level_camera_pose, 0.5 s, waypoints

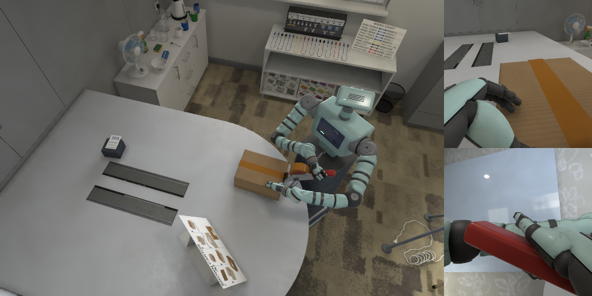R 559 1463 791, 66 45 -60, -46 -39 -80, 0, tips 55 80 66, 18 35 70, 4 35 62. L 290 1567 834, 4 74 67, 99 3 -10, 65, tips 13 -1 104, 18 -78 106, 3 -78 105. Base. Camera 2758, -1 82 57, 100 2 0
R640866448566545440454461420000t500500500i500500500m500500500 L573892458504574567599503490065t500500500i500500500m500500500 B500500500

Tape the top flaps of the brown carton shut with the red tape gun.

R643874445561557446463459416000t499500500i500499492m500501493 L573894458507574567599500490066t501500500m493498501
